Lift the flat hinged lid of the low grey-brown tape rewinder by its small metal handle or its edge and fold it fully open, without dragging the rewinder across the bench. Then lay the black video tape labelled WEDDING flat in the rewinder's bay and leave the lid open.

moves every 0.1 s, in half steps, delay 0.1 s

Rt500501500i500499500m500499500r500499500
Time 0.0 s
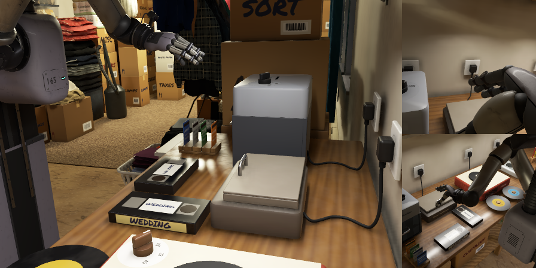C516 R491515489571567522549475416080t513490603i518589604m503590605r489590602e428454439

R499508492495496503500t500509501i500491501m500491500r500491500
R502522476488492508500t500511501i500487501m500488500r500488500
R504540454477486514500t500515501i500486501m500488500r500488500
R508554436470480519500t500513500i500488500m500488500r500489500
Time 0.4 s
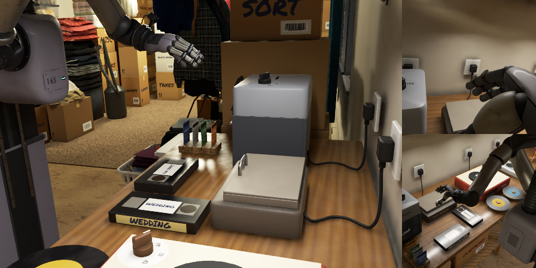C516 R491518486568570521553473419064t513500605i518576606m503579605r490579602e428454437

R508564424465476524500t500512500i500489500m500488500r500488500
R509570418461474525500t500512500i500490500m500488500r500488500
R509574416460472527500t500502500i500500499m500499500r500494500
R510576414458472527500t501510499i500496499m500498499r500495500
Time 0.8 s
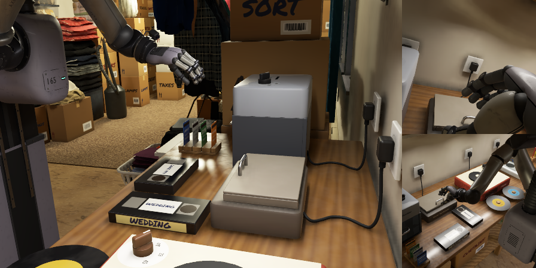C516 R492529474556582514566466433039t513513605i518565605m503566605r490566602e426455430

R510576414458472527500t500502500i500496500m500496500r500496500
R508576414458472527500t500503500m500495500
R509574416461472525500m500496500
R509572420461474525500t500509498i500496499
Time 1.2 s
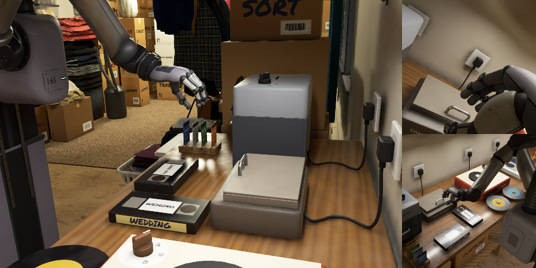C516 R493541460542591503580464452033t513516605i518562605m503563605r490562602e426457426

R507566428465476522500t501519496i500490498m500496499
R505556440470480519500t500499500i500501500m500499500
R504538458477486514500
R500522476i500506501
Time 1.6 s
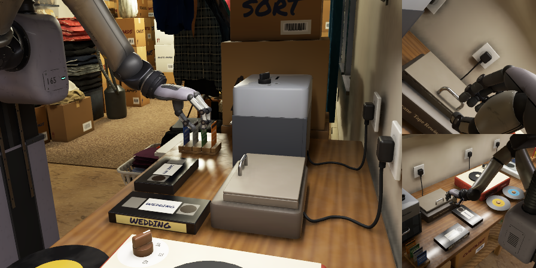C516 R494550449532594492588467467025t513522604i518559605m503561605r490562602e427459424

hold
hold
R500500500
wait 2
R513502494498500498500
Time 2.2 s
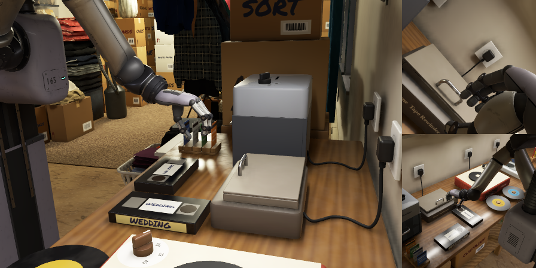C516 R494552448531595490590467470032t513517604i518561605m503561605r490562602e427459425

R534506482497498493500
R561518469496498487500e523540484
R583530458495498485500e534558482
R594542456495498483500
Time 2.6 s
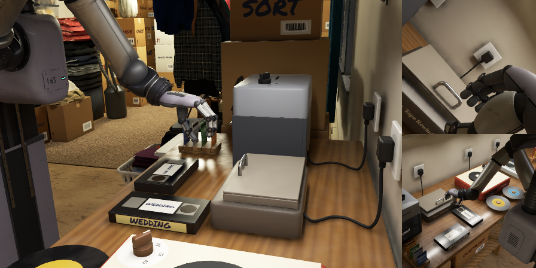C516 R500553445535593488588464471032t513517604i518561605m503561605r490562602e430464423

R592552462
R583554471498500489500
R569548478
R556534482
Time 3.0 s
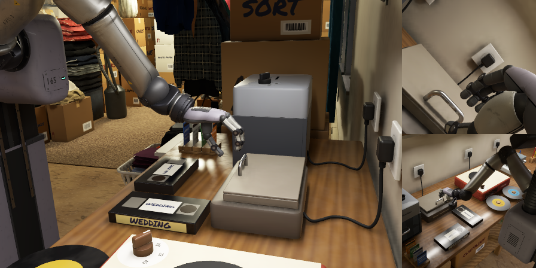C516 R514561439540591487586458472032t513517604i518561605m503561605r490562602e437475423

R543518486500500500500
R532500492
R523484494501500504500
R519468495501500506500
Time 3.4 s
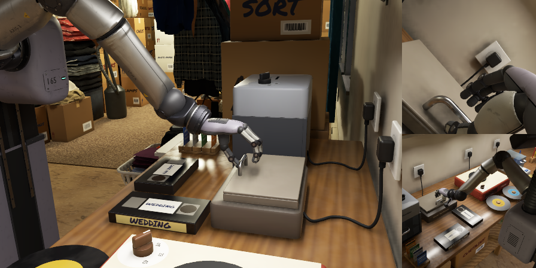C516 R521564436541590487586457472032t513517604i518561605m503561605r490562602e439478424

R521452496502500511500
R530438491504500513500t500502500
R541428489505500515500
R552424485505500517500t500503500
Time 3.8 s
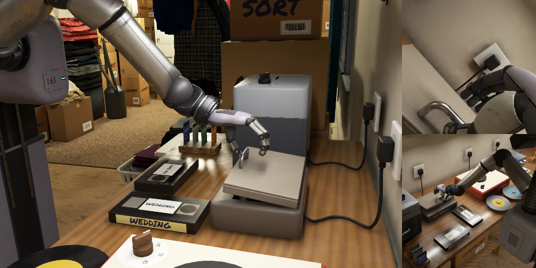C516 R524557435536593488588463471033t513515605i518561605m503561605r490562602e438472428

R560426483505500517500e508466569
R569430480505500517500t500503500e515486564
R574438483506500513500e519514538
R566450486506498509500t499502500e519530508
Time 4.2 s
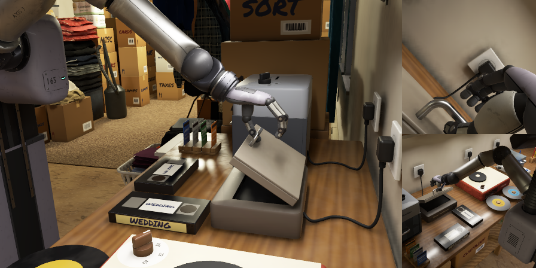C516 R533547431526596490591472470032t513517605i518561605m503561605r490562602e439469437

R544470492e514528492
hold
hold
hold
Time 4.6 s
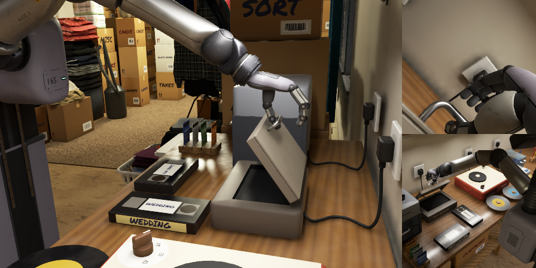C516 R540542430523597493592476470031t512518605i518561605m503561605r490562602e441472436

hold
hold
R530480491496500489500t501493499i500507500m500507500r500507500
R558462482492500478500t501482499i500515500m500516500r500513500
R569454478490502468500t501471498i500523500m500519501r500522500
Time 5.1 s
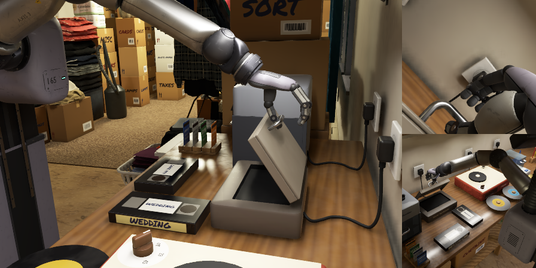C516 R542541429525596492592474470037t512515604i518565605m503565605r490565602e442474436

R563456481489502463500t501472496i500519499m500521500r500522500
R551462487489500463500t501477494m500515500r500516499
R544470492489498463500t500485493i500506498
R540476491488498465500t501492495i500504499
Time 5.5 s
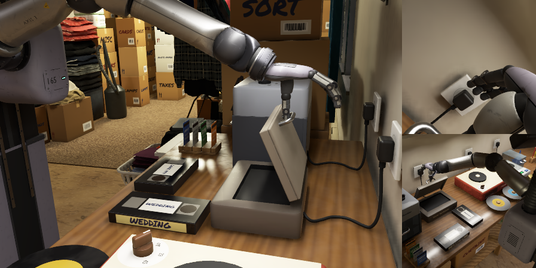C516 R552535426542590486585456472080t514482600i518586605m503588606r489589602e445478441

R538482491490500466500t501498499
R530486491491500472500t500504501
R523488494494500479500t499507504
R511476498496500489500t500508504
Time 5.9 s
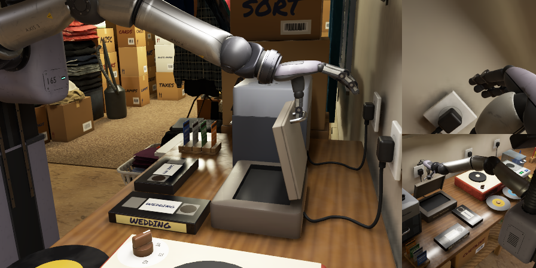C516 R558532424556581482577441475080t514479598i518590604m503590606r489590602e446484438

R502462502500500500500t499509504
R489454504503500507500t503509503
R478456508504500511500t500506502
R461468513502500511500t499502501
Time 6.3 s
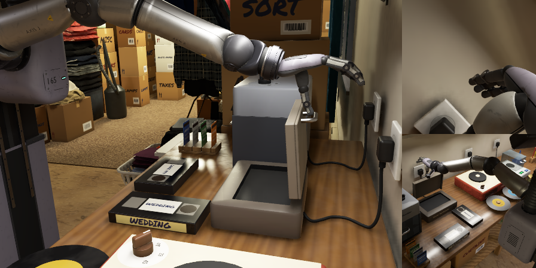C516 R559527424557580482576440475080t515489602i518590604m503590606r489590602e445480439

R446484518502500509500
R437502519501500504500
R441516520500500498500
R458526517497500493500
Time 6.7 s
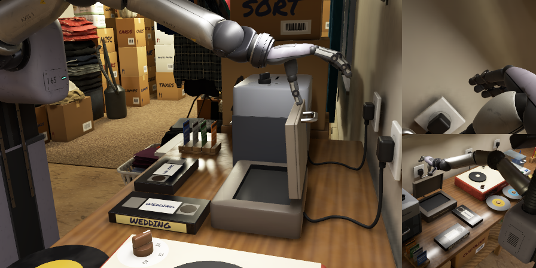C516 R551525426553583483579444474080t513490603i518590604m503590606r489590602e440471437

R482528511498498491500
R508524501496498489500
R530516493496500489500
R543506488496500489500
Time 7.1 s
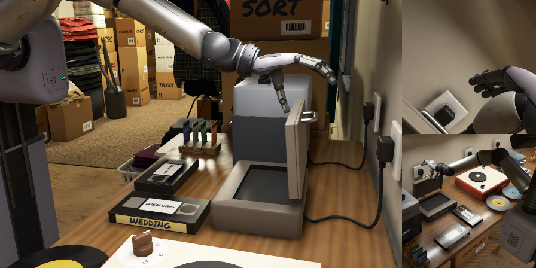C516 R549529427557580482576440475080t513489603i518590604m503590606r489590602e441474434

R545500488498500491500
R538498491
R528496493499500496500
hold
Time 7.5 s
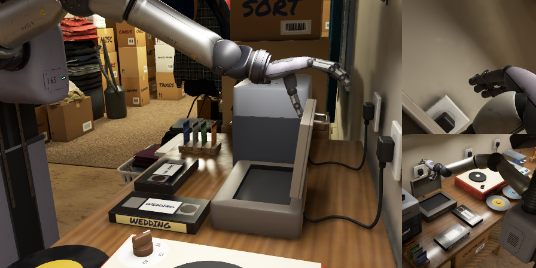C516 R556530425560577481574437476080t513489603i518590604m503590606r489590602e444480435

hold
hold
hold
R500498502
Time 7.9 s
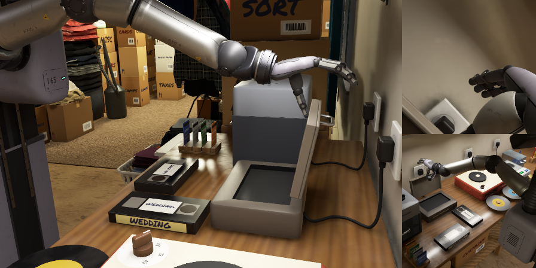C516 R557530425561577480573436476080t513488603i518590604m503590606r489590602e444481436

hold
Rt500502501
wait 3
R467502512501500506500t500503501
R433504522504500511500
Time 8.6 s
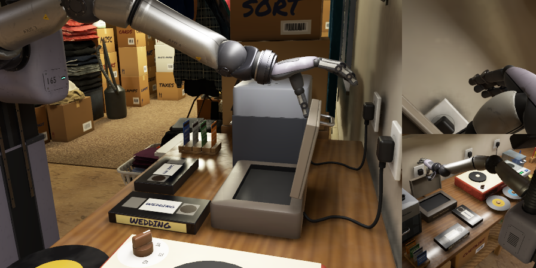C516 R556530425561577480573436476080t513489603i518590604m503590606r489590602e444481435

R397510530505494519500
R376516530502488523500t500499500
R378522520500476524500
R388526510496466524500
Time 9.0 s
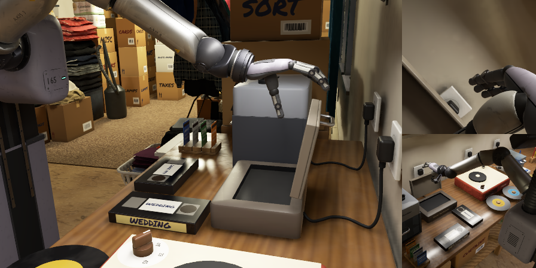C516 R540532429553583484580444479080t513490603i518590604m503590606r489590602e436468430

R407526499494458521500
R420526493492452521500
R429524489490450519500
R435524488491450517500
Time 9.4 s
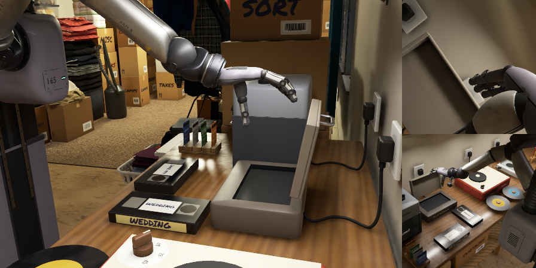C516 R527537428546588493589453501080t513489603i518590604m503590606r489590602e427465418

R440524485489450514500
R442524485491452515500
R442526483489452514500
R440526485491452517500
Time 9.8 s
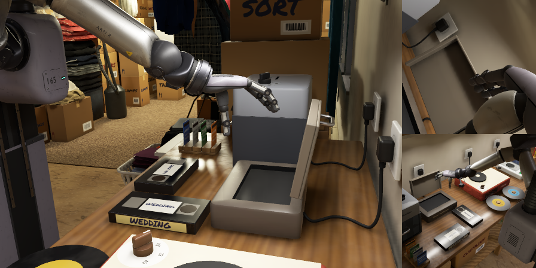C516 R517541426540591499588461526080t513489603i518590604m503590606r489590602e418470405

R435530486489452516500
R429532487491452517500
R425536490490452519500
R422538492490452519500
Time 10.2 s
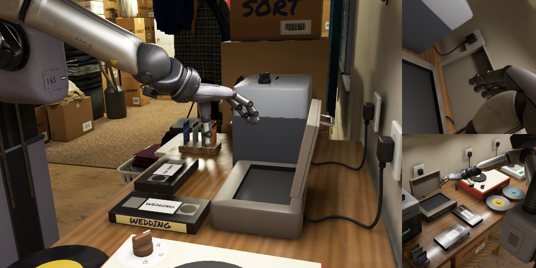C516 R507546424532595504582471550080t513489603i518590604m503590606r489590602e411477396

R422540492490452519500
R422542494490452519500
R422544494490452519500
R422546494490452521500
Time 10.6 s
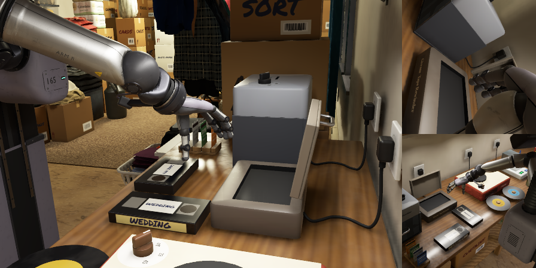C516 R495553423521598505569482570080t513489603i518590604m503590606r489590602e405482392

R422548494490454521500
R422550494490454521500
R422552494490454519500
R424552494490454519500
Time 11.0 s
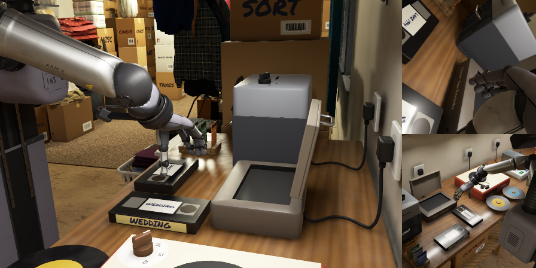C516 R482561422509599504551492586080t513489603i518590604m503590606r489590602e403486390

R432548495491458517500
R443538498491466515500
R462526499494478509500
R480514500497488506500
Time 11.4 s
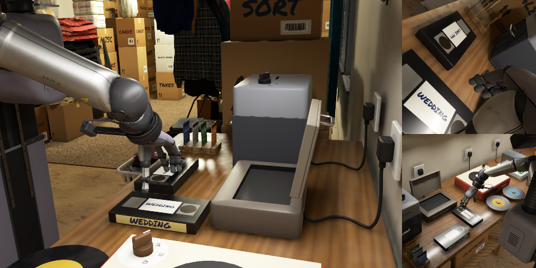C516 R473567421501600501533499594080t513489603i518590604m503590606r489590602e404487390

hold
R498500502
hold
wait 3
R499498504
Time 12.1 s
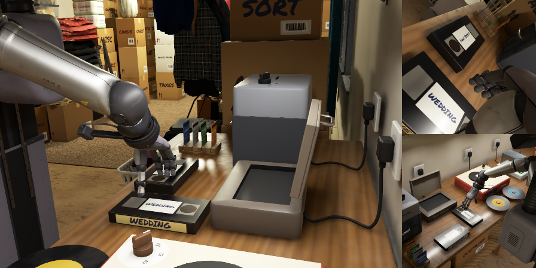C516 R472568421500600500531500595080t513489603i518590604m503590606r489590602e404487390

R499496504
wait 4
Rt500497499i500503499m500501499
Rt500491496i500510495m500507496r500504498
Rt498485491i500516490m500515491r500511494
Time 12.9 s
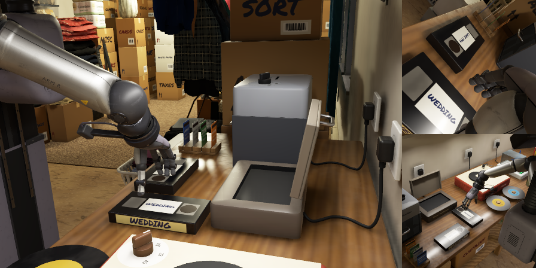C516 R472568421500600500531500595080t513488603i518592603m503590605r489590602e404487390

Rt500484489i500515489m500516489r500514491
Rt499487489i500513490r500514490
Ri500508492m500509493
Ri500504496m500505496r500508494
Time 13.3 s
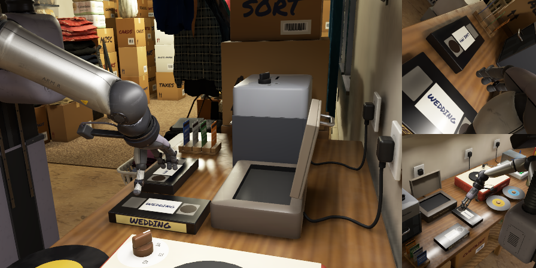C516 R472568421500600500531500595080t512471591i518608593m503606594r489605592e404487390

Rt501499498
R499502504t501502503i500496503m500497503r500498501
R504516513t501502502i500496502m500498501r500496503
R508536524t500508506i500492504m500496502
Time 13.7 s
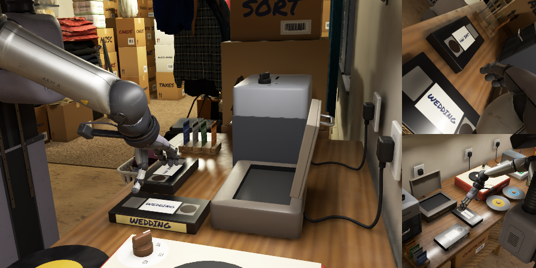C516 R472568421500600500531500595080t513470590i518608592m503609593r489609589e404487390

R511556528500500502500t500503502i500498501m500499500
R509570526t500507505i500495503m500497502
R507570518t500514507i500492504m500494502
R502562511t500498498i500502499m501500500
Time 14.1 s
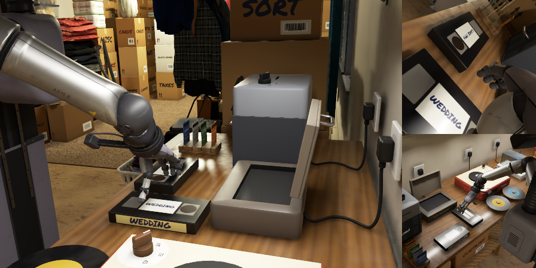C516 R473576424499600500531500595080t513476595i518603595m503606594r489606591e410492392

R501542506t500495497i500505498m500501500
Rt500491495m500503500
Ri500502499
hold
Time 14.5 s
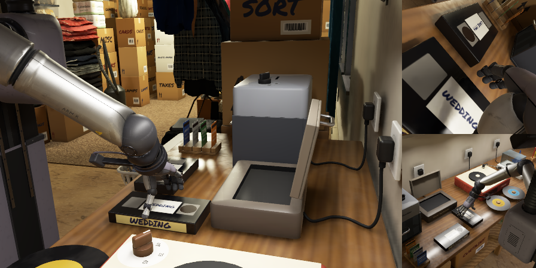C516 R473583425499600500531500595080t513474594i518606594m503606595r489606592e412495392

hold
R498504502t500503502i500495503m500495503r500496503
R500510500500500498500t500505504i500495504m500495504r500495504
R500512500m500495503r500495504
R500512500i500496503m500495503r500495503
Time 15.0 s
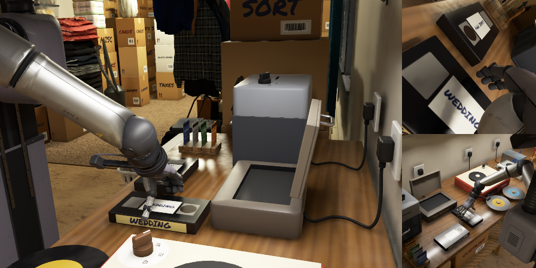C516 R473584425500600500531500595080t513476595i518602596m503602598r489603594e412495392

Rt500502501i500495503m500495503r500495503
Ri500494504m500496503r500495503
Rt500503501i500499501m500496503r500496503
Rt500503502i500501499m500495503r500496503
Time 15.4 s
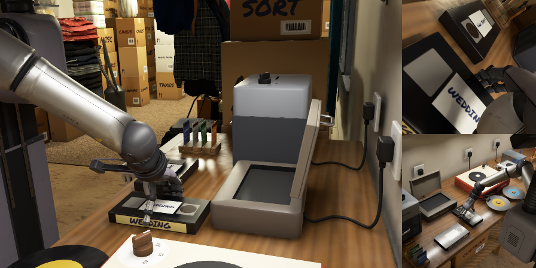C516 R474585425500600501531499595080t513479597i518597600m503597601r490597598e412496392

Rm500495503r500495503
Rt500499500i500498501m500499500r500495503
Rt500507503i500493504m500498500r500498501
R500498502t500516505i500488505m500496500r500496501
